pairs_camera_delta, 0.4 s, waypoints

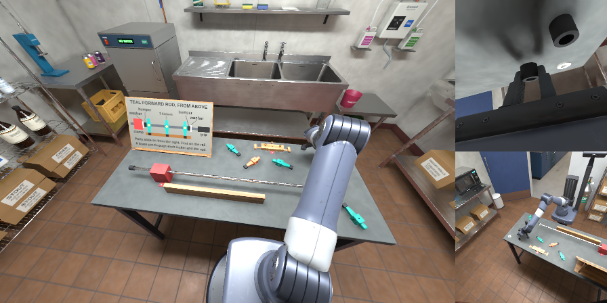R 556 40 821, 68 55 49, 12 -74 66, 23. Base. Head 8 48. Camera 1526, 0 -67 -74

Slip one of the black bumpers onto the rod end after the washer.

position x=-34 y=+1 z=-75 rotation rx=+8.6 ry=-18.9 rz=+15.4 grip=-22 | base forward=+0 left=+0 turn_left=+0.0
